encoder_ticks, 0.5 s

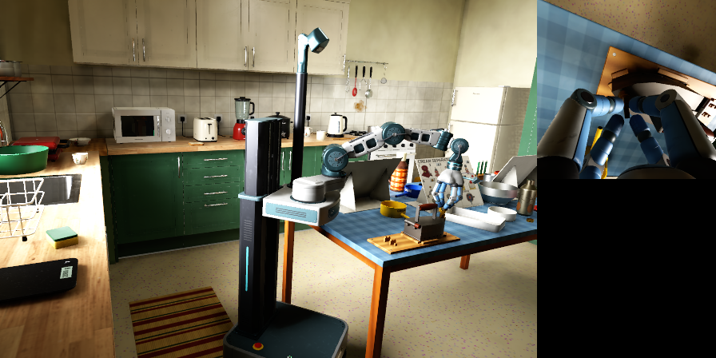R joints -67 47 56 49 21 81 154, 596 290 150, -9 -10 -99, -90 -42 13, 19, tips 0 -18 156, 18 0 156, 0 19 157, -18 0 156. Torso joints 580. Base. Camera 557 -1458 633, -41 88 -24, 90 43 3
1281,2588,2681,2611,2292,2970,3799,19,0,-18,156,18,0,156,0,19,157,-18,0,156,580,0,0,2048

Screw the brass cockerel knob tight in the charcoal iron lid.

1397,2454,2593,2744,2211,2930,3404,23,0,-21,157,20,0,157,0,21,157,-21,0,157,580,0,0,2048
